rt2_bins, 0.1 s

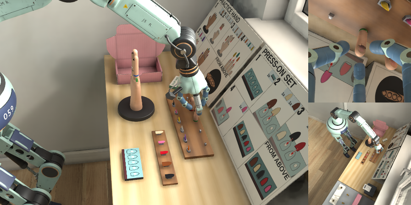R 677 49 73, 25 7 -96, -23 97 1, 33, tips 0 -24 147, 21 12 146, -21 12 147. Camera 586 -786 747, -5 78 -62, 100 8 2

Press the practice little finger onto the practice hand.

0 128 128 122 128 128 128 196 128 128 128 128 128 128 128 128 128
